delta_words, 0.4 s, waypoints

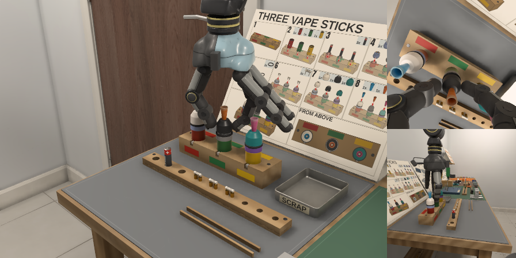R 49 344 795, 0 100 0, 95 0 -31, 31, tips 0 -28 176, 30 122 160, 0 26 178, -30 125 157. Camera 448, -1 42 91, 100 3 0

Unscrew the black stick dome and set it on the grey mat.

R right 0 ccw 14 close 18t500506498i500498501m500490497r500495504
